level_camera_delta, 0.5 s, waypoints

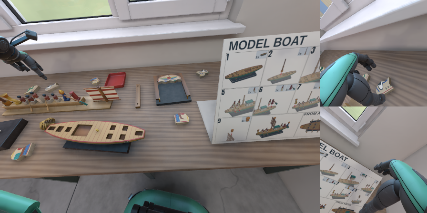R 387 18 126, 17 94 30, 16 -33 93, 96, tips 15 -12 123, 21 106 124, 4 106 125, -13 107 122, -28 104 102. L -604 267 462, -6 99 12, 73 13 -67, 68, tips 15 -6 124, 24 -88 125, 7 -88 125, -10 -41 65, -22 -39 60. Base. Camera 366, -5 77 63, 100 6 0

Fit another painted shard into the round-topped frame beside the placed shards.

R500500500t500500500 L472551498486505493501t500500500i500500500m500500500r500500500l500500499 B500500500
